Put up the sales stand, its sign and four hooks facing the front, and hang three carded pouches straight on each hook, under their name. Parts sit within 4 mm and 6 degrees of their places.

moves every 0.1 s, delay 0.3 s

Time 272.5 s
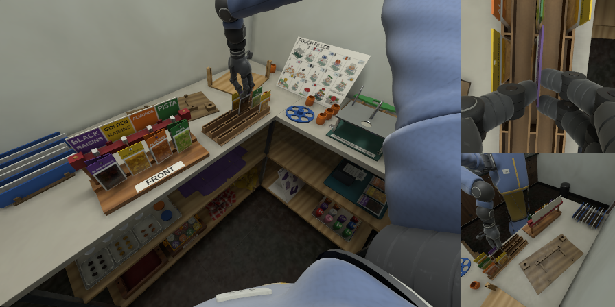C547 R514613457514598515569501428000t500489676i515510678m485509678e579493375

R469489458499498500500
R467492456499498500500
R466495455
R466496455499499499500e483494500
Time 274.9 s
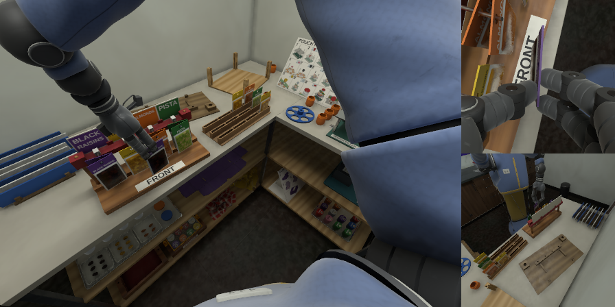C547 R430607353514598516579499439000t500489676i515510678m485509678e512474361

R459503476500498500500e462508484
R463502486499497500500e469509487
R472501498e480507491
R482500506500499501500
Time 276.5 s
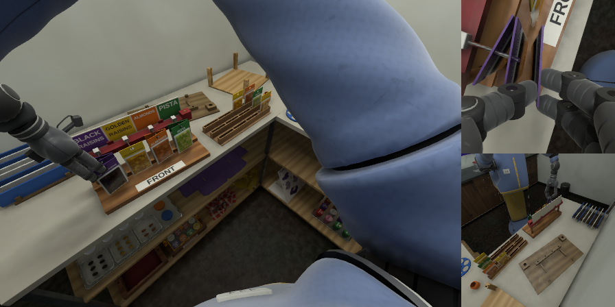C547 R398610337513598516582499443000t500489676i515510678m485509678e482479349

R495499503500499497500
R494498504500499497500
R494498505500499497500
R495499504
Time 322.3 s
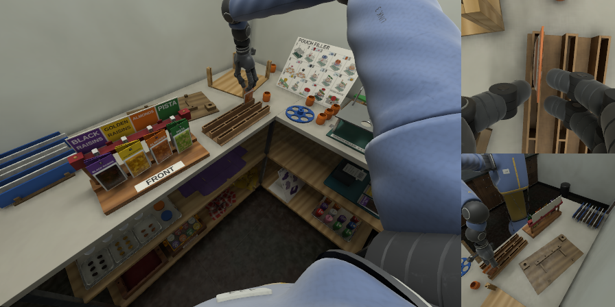C547 R521621483514598514570500429014t500481676i515517678m485517678e566506383

hold
Rt500504500i500495500m500497500
Rm500496500
Rt500504500i500495500
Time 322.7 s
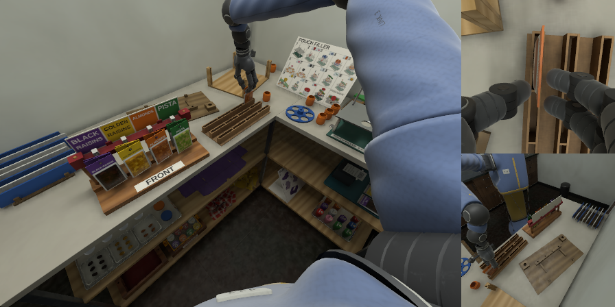C547 R521622483514598514570500429014t500481676i515517678m485517678e567507383

Rt500504500i500494499m500496500
Rt500504500i500494499m500496500
Rt500504500i500495500m500496500
R499496499t500499500i500500501m500496500
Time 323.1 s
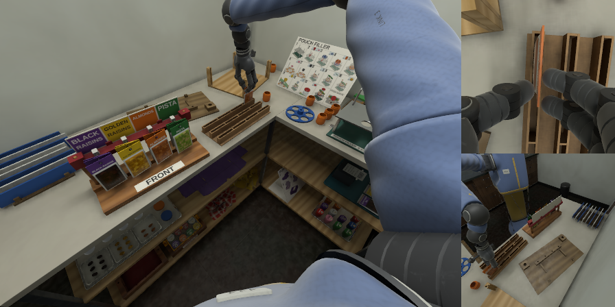C547 R521623483514598514570500429006t500485676i515513678m485514678e567508383

R500488499t500499500i500501500m500496500
R500479498t500504498i500497498m500499499
R499473498t500509497i500494498m500498499
R498472496t500511496i500493497m500497498
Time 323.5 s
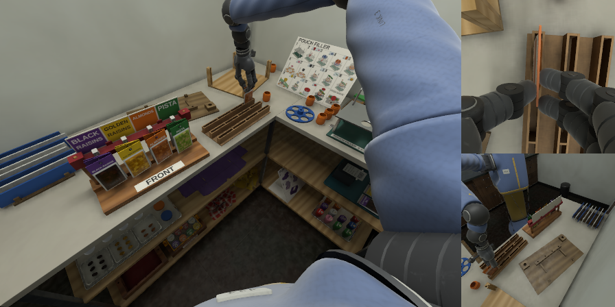C547 R521622483514598514570500429000t500487677i515510679m485510678e567507383

R493475488500499500500m500495498
R487479478500497500500m500493497
R482484466500497499500
R476488456499498499500
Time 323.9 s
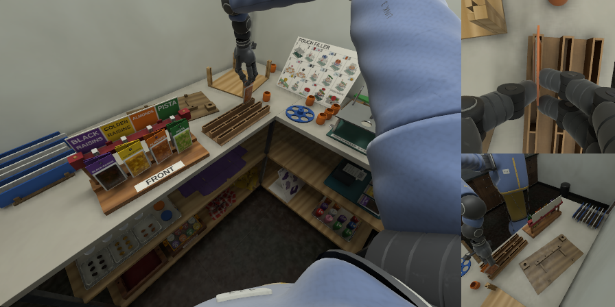C547 R521612483514598514570500429000t500489676i515509678m485510678e567502381

R473493452499498500500
R473496450499498500500e505490495
R474498450
R473498450499499500500
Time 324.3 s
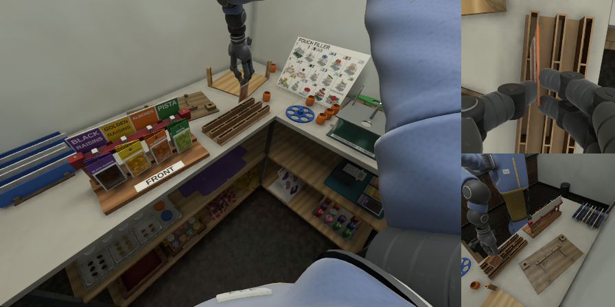C547 R513606470514598515573500431000t500489676i515509678m485510678e572495378

R473500450499498500500
R474500451
R473500450499499500500
R472501450499498500500e485487496
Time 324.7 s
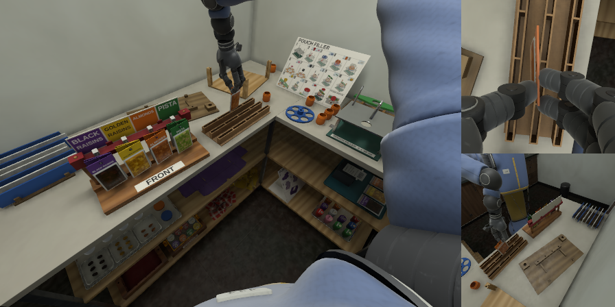C547 R501605448514598515574500433000t500489676i515509678m485510678e574490375

R472501451e479479492
R471501450498499500500e480486495
R471501451498499500500e483495499
R472502452499499500500
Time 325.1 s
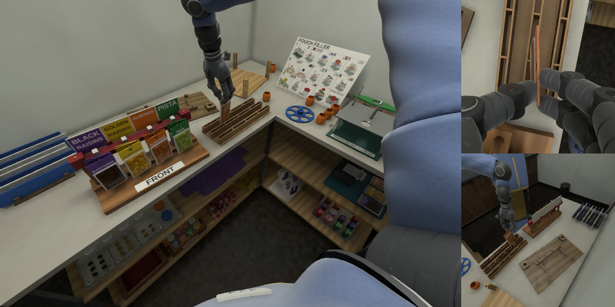C547 R490606427514598516576500435000t500489676i515509678m485510678e572486373

R471501453499498500500
R469501452
R469501453499499500500e473498500
R468501454499498500500e469498499
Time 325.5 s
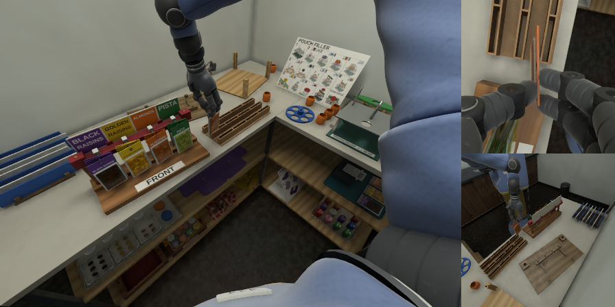C547 R477607407514598515577499437000t500489676i515509678m485510678e563481372

R466501455e463490493
R465502456499498500500e458483487
R463501459499498500500e458489489
R461501462499498500500e460499493
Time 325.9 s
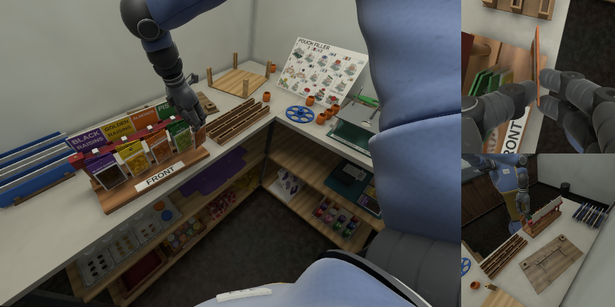C547 R464608387513598515579499439000t500489676i515509678m485510678e550479371

R461501471499497500500e462504495
R463500481e466505496
R471500494500498501500e476506498
R481500503500498501500e486505499
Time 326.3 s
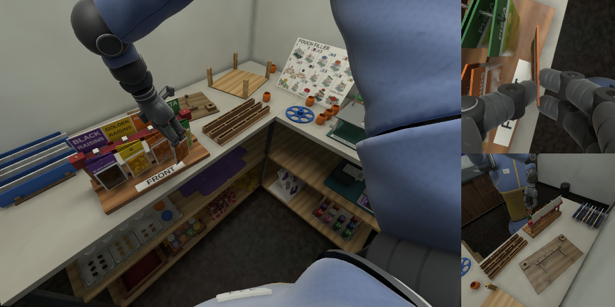C547 R448609369514598515581498441000t500489676i515509678m485510678e531474367

R491499505e495504501
R497498501
hold
hold
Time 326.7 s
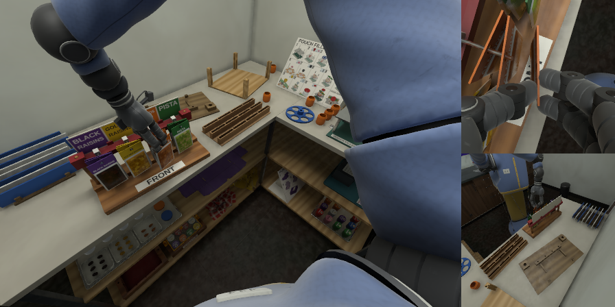C547 R435610366513598515583498444000t500489676i515509678m485510678e520475365

hold
hold
R499500499
hold
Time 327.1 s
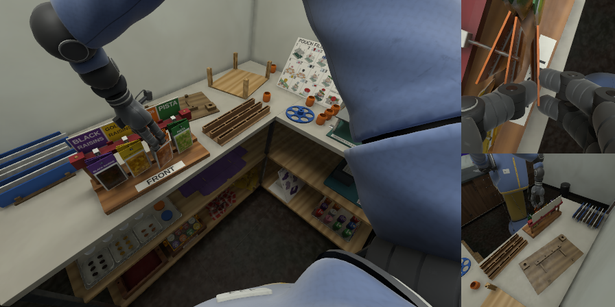C547 R434610366512598515583498444000t500489676i515509678m485510678e520475365

hold
hold
R499499499501501498500
R499500499502502497500
R499500498502503497500
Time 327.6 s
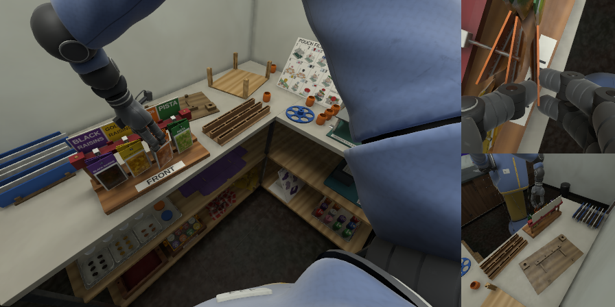C547 R434610366512598515583498444000t500489676i515509678m485510678e519475365

R500500498502504497500
R499500499502503497500
R499499499501502497500
R499499499501502498500
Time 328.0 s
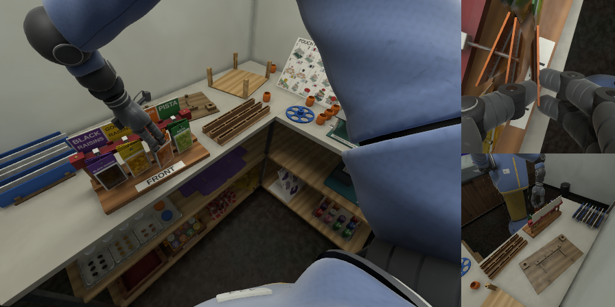C547 R434610366516597516581496442000t500489676i515509678m485510678e516475363

R500499499
hold
hold
R496498502
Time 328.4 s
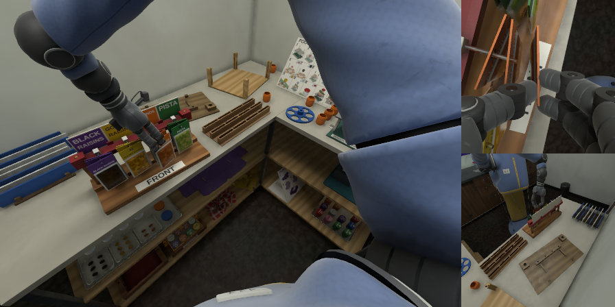C547 R434610367520596517578494438000t500489676i515509678m485510678e512475362

R492498506
R492498506
R493498505
R495498504500499500500
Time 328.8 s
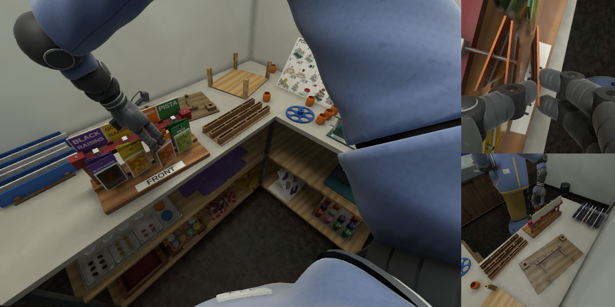C547 R434610367520596517578495438000t500489676i515509678m485510678e511475362

R496498504
R496499503
R495500502
R496500501
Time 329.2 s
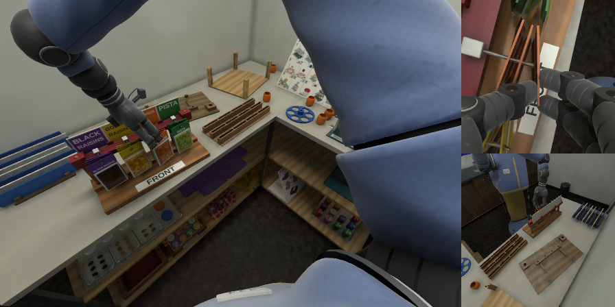C547 R431610370521596517579494439000t500489676i515509678m485510678e510476362

hold
hold
hold
hold
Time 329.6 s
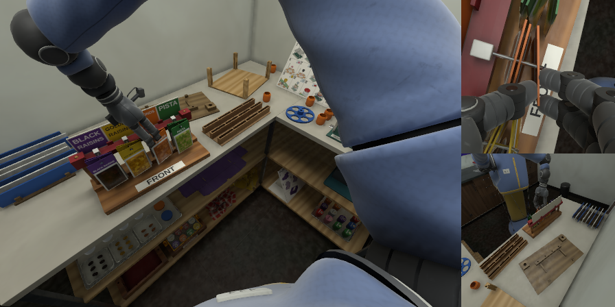C547 R430610372520596517579494439000t500489676i515509678m485510678e508477362

hold
Rt500506497i500495498
Rt500502499i500498499m500497499
Rt500499500i500501500m500501500
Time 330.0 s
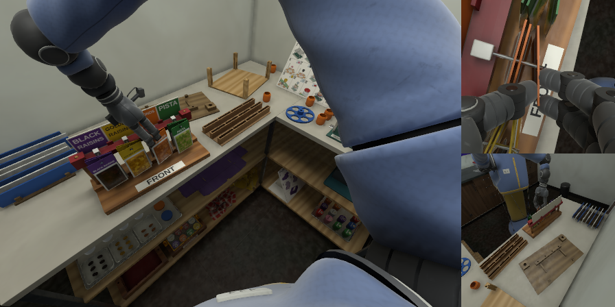C547 R430610372520596517579494439000t500489676i515509678m485510678e508476362

Rt500498500i500502500m500502500
Rt500497500i500503500m500504500
Rt500496500i500504500m500504500
Rt500494500i500506500m500505500
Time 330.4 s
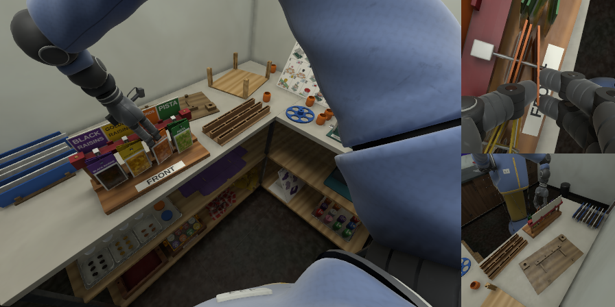C547 R430610372520596517579494439000t500488676i515509678m485510678e509476362

Rm500504500
Ri500504500
hold
hold
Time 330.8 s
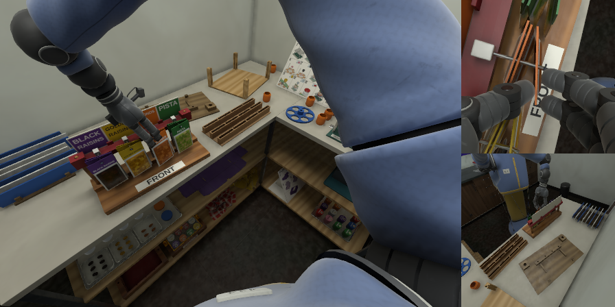C547 R430610372520596517579494439007t500484676i515514678m485514678e508476362

R500494499
R500488499e500488491
R499485498e498481485
R499485498e498483486
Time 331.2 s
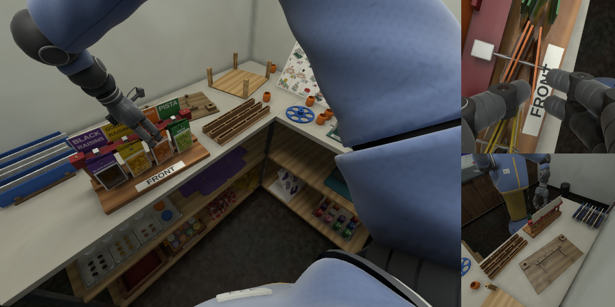C547 R430610372520596517579494439013t500481676i515517678m485517678e508476362

R500491498e499491493
R500496499e499498498
hold
hold
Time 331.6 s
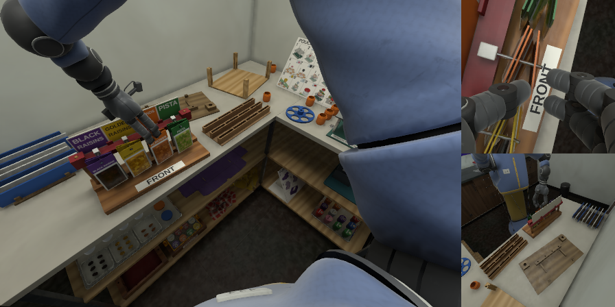C547 R430605372520596517579494439014t500481676i515517678m485517678e508469357

R502497496501500501500t500497500i500503500m500503500
R506496492502500503500t500489500i500511500m500512500
R511496492504501507500t500481500i500519500m500520500
R514497495506501510500t500476500i500524500m500524500
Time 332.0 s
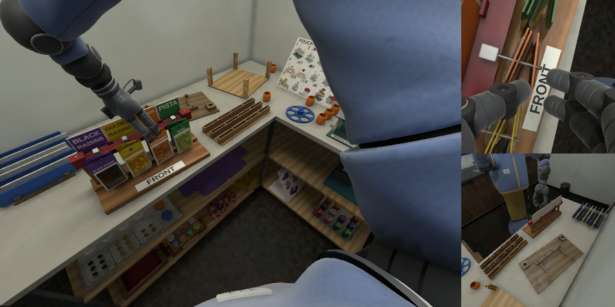C547 R430604372520596517579494439014t500481676i515517678m485517678e508468356

R518499499507501512500m500518500
R519501502507502514500
R520501504508502515500
R519501505509501515500e545503511
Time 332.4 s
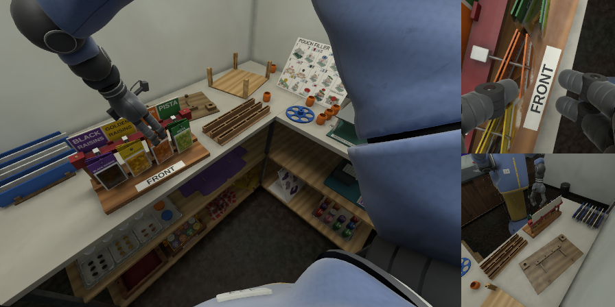C547 R434603370511597523578505438048t500464677i515534678m485534678e519466358

R517502505509501515500e544506511
R516503507508502515500e543511512
R516505510508502515500e542515513
R516507512509501515500e541520514
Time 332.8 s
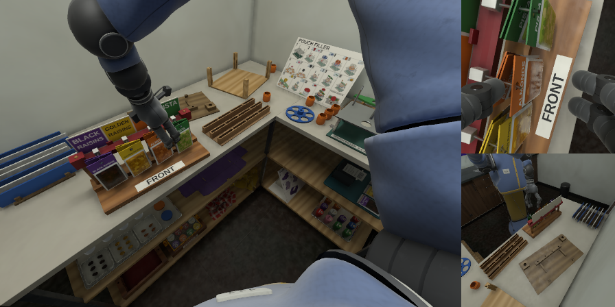C547 R442604372491593535573530439067t500454676i515544678m485544678e538467362

R516510514509501515500e541527517
R515514516508502515500e542535520
R512515517508502515500e542541521
R510515516508501514500e541545519
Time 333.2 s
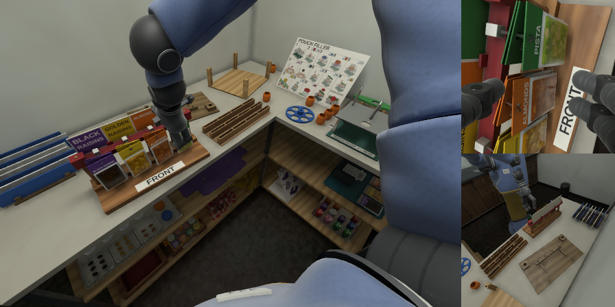C547 R449606377472583547562554443068t500454676i515544678m485544678e555472367

R506511512507501511500
R501506509506501509500
R496502507504500506500
R495500506502500503500
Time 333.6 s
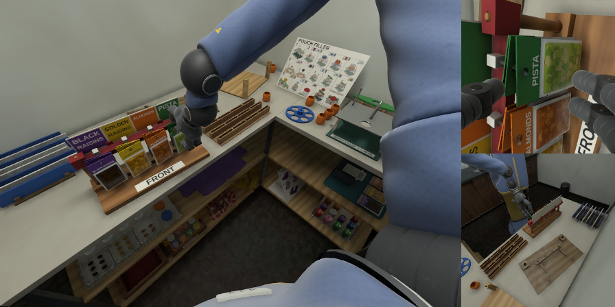C547 R454613385456569557546572449068t500454676i515544678m485544678e572487375

R496499503
hold
hold
hold
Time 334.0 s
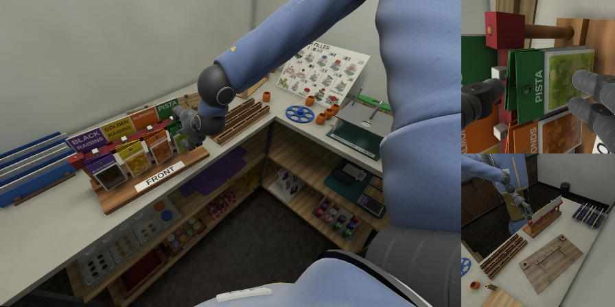C547 R454614389451561562539579453068t500454676i515544678m485544678e578497378

hold
R495498504
R491498509
R490498509
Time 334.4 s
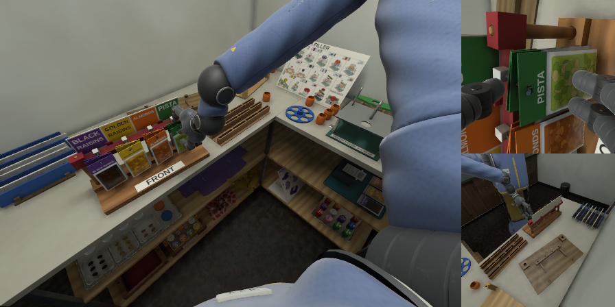C547 R453614390450561562539579453068t500454676i515544678m485544678e578497378

R492498507
R494499505
R494499504e501503501
R494499505
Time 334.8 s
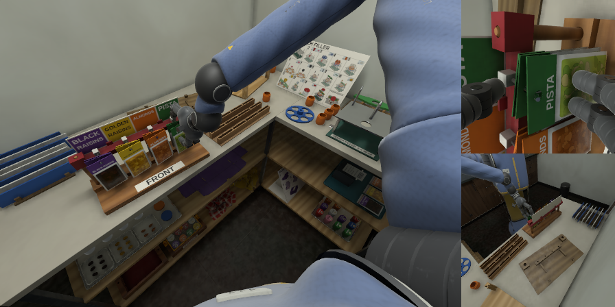C547 R451614393450561562539579453068t500454676i515544678m485544678e578498378

R494499505
hold
hold
R502498495
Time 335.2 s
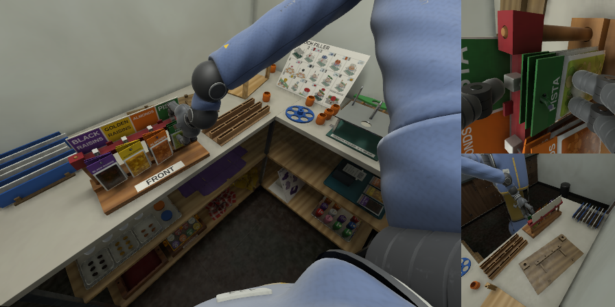C547 R448614396450561562539579453068t500454676i515544678m485544678e576499379

R504498492
R507498489
R508499487
R505499484e499497499
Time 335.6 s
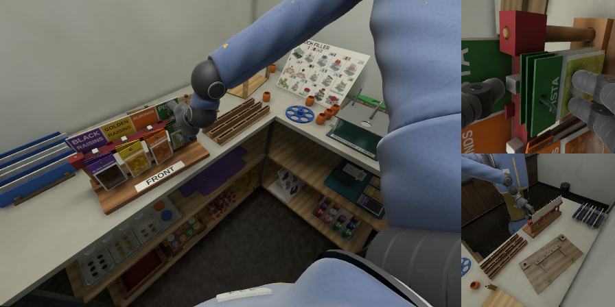C547 R448614396450561562539579453068t500454676i515544678m485544678e577499379

R499499481e488493499
R486498478e470491501
R474498475e451488501
R468499474e440485498
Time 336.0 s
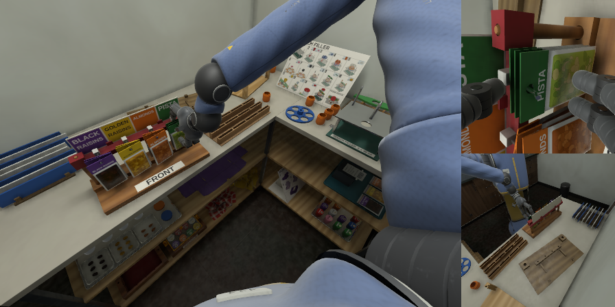C547 R451614391450561562539579453068t500454676i515544678m485544678e577498378

R468500475500501500500e440487495
R474499482e457493496
R481498491e476498498
R487498500e493503502
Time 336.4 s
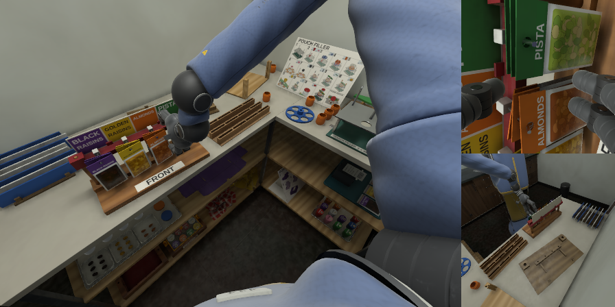C547 R442614381450561562539579453068t500454676i515544678m485544678e556491378

R491499506e501505503
R493499507
R493499506
R493499505
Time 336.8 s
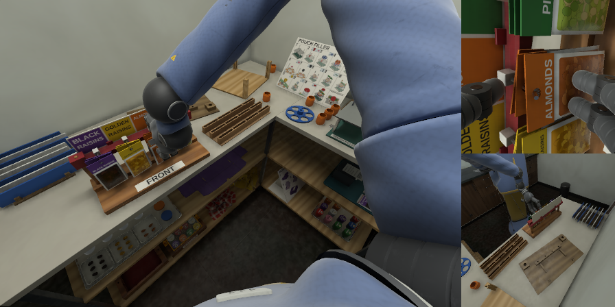C547 R433614378450561562538579453068t500454676i515544678m485544678e542489377

R494499504
R497499502
hold
R502498496
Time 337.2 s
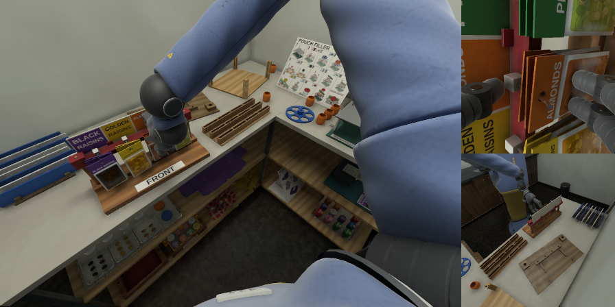C547 R430614381451561562538579452068t500454676i515544678m485544678e542490377

R504498493
R506499490
R507499487
R506499484e494495497
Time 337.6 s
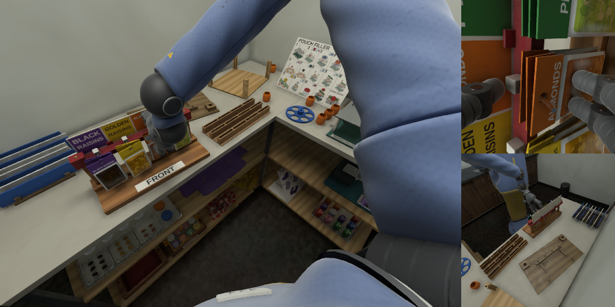C547 R430614381450561562538579452068t500454676i515544678m485544678e543490377

R501499481e485493495
R489499478e469493492
R476499476e456492489
R469499474e449492486
